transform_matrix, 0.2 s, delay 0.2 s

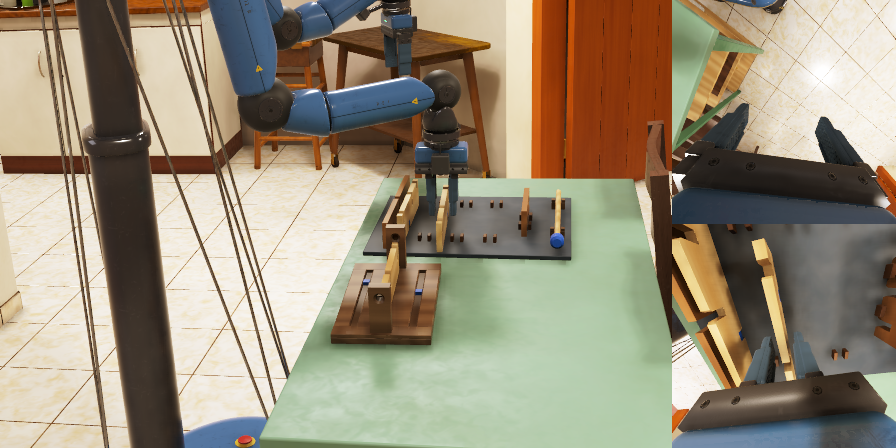R 454 -220 54, 0 0 -100, 92 -40 0, 28. L 555 358 208, 0 0 -100, 0 100 0, 94. Base. Camera -169 -1976 705, 22 91 -34, 97 -25 -6
right matrix: 0.400 0.916 -0.003 0.454 0.916 -0.400 -0.004 -0.220 -0.005 -0.001 -1.000 0.054; gripper: 0.028
left matrix: -1.000 0.000 0.000 0.555 0.000 1.000 0.000 0.358 0.000 0.000 -1.000 0.208; gripper: 0.094
base: 0.000 0.000 0.000

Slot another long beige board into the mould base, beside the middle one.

right matrix: 0.400 0.916 -0.002 0.454 0.916 -0.400 -0.004 -0.220 -0.004 0.000 -1.000 0.055; gripper: 0.000
left matrix: -1.000 0.000 0.000 0.556 0.000 1.000 0.000 0.358 0.000 0.000 -1.000 0.208
